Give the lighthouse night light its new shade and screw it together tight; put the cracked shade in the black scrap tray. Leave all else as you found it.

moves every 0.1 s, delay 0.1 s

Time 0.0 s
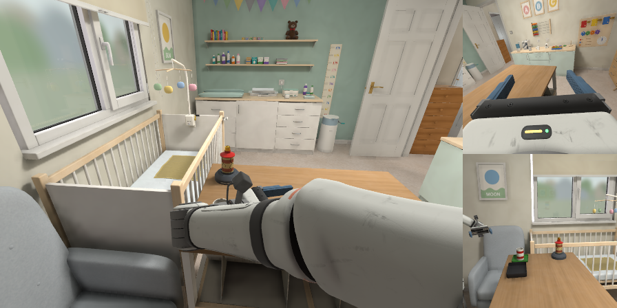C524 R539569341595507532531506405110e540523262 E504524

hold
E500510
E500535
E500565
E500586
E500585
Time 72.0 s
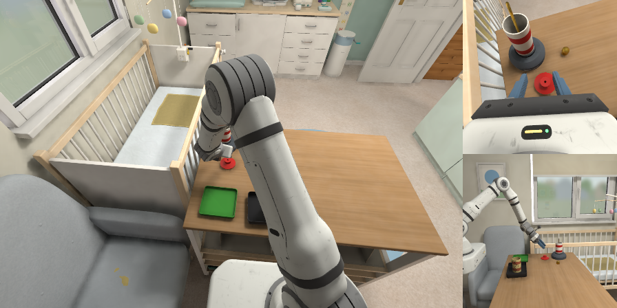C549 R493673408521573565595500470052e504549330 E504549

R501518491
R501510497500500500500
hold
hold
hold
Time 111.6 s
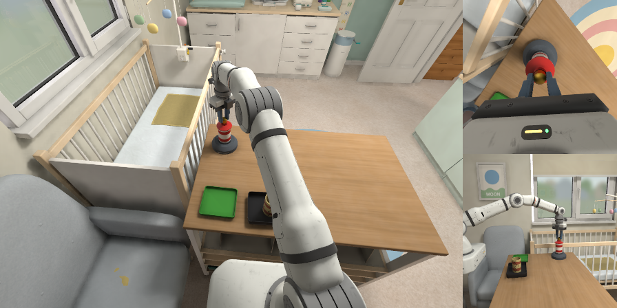C549 R491656440500600500585501553026e517576353 E504549

R501500500500502500500
hold
R501500500500499500510
R501500500500497500507
R501500500500492500500
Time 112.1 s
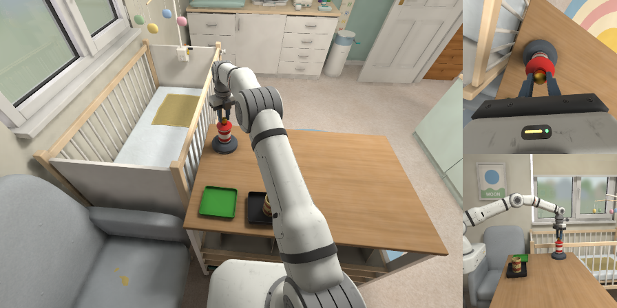C549 R490657440500600500587501549026e517576353 E504549

R501500500500474500500
R500500499500456500500
R500500499500447500500
R500499500500445500500
R500499500500445500500
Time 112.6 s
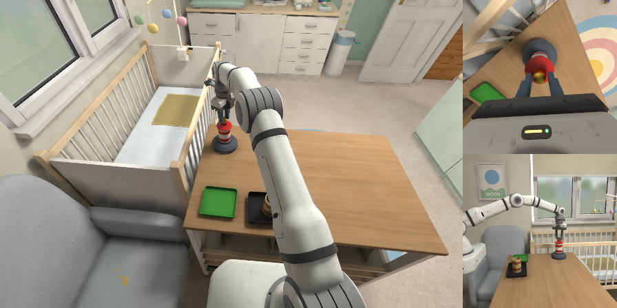C549 R491657440500600500548500588033e517576353 E504549

R499500500500445501500
R499500500500445501500
R500499500500446500500
R501499499500446500500
R500499499500445500500
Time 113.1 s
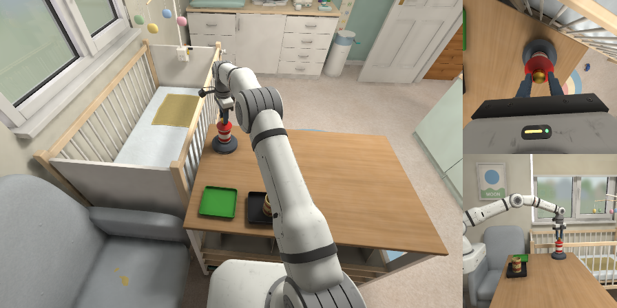C549 R491657440500600500451500587033e517576353 E504549

R500500500500445500500
R500500500500445500500
R500500500500445501500
R500499500500446501500
R500499500500446500500
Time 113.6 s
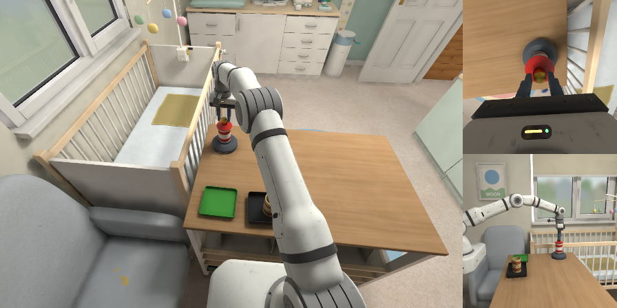C549 R491656440499600499400499495033e517576353 E504549

R500500499500449500467
R500500499500469500500
R500499500500495500500
R500500500500523500500
R501500501500542500500
